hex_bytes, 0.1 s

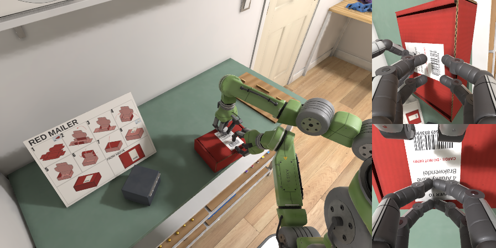R 170 816 723, 2 100 -1, -84 1 -55, 0, tips 19 -7 145, 18 6 144, -18 6 144, -18 -7 145. L 226 803 642, -34 75 57, 34 66 -67, 20, tips 18 18 147, 18 -18 147, -18 -18 146, -18 18 147. Base. Camera 1703, 0 73 68, 100 0 0

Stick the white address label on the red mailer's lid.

800800800800800800FFF8008008008008008008008008008008008007FC80F7F67FB7EE7EAD4080080E8058007EE807800800800800800800800800800
